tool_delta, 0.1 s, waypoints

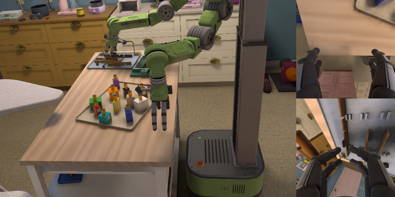R -309 701 1913, -27 80 54, -31 46 -83, 21, tips 18 -18 147, 18 19 147, -18 18 146, -18 -18 147. L -11 674 1033, 0 100 0, 14 0 99, 126, tips 18 74 147, 18 -74 147, -18 -74 147, -18 74 147. Base. Camera 768, -5 49 87, 100 9 0

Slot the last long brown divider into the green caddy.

R506499516500500500489t500504500i500495500m500496500r500504500 L500500500500500500500 B501500500
